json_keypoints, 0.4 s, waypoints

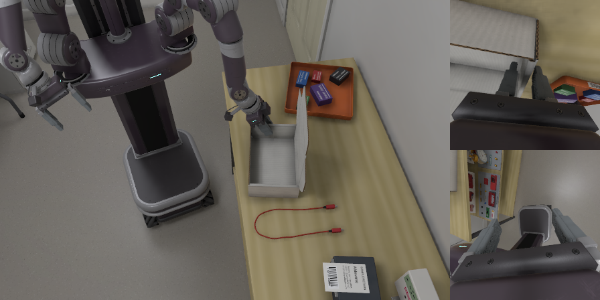R 271 -210 257, 28 32 -91, 12 -95 -30, 94. L 408 382 57, 20 41 -89, -90 43 -1, 30. Base. Camera 1128 -5 1115, -54 17 -83, 36 93 -5
{"right": {"points": [237.6, -247.8, 365.5, 264.3, -155.7, 273.5, 277.6, -263.9, 239.9]}, "left": {"points": [384.3, 332.9, 163.8, 386.0, 392.9, 57.0, 430.8, 371.8, 57.4]}, "base": [0.0, 0.0, 0.000]}

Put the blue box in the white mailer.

{"right": {"points": [236.4, -248.1, 365.7, 263.3, -156.0, 273.7, 276.6, -264.1, 240.1]}, "left": {"points": [378.7, 335.4, 243.7, 375.3, 398.0, 136.8, 430.7, 371.3, 137.1]}}
